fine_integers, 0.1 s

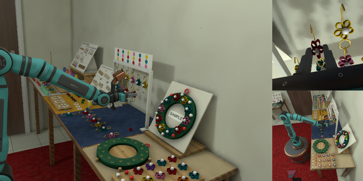R 836 -9 206, 100 0 1, 0 100 0, 26. Base. Camera 91 -1139 601, 54 80 -26, 84 -54 6
83608,-867,20626,-24,15586,-9,2576,0,0,0

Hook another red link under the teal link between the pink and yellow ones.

84216,-954,20468,-23,15596,-8,2177,22,-10,-4
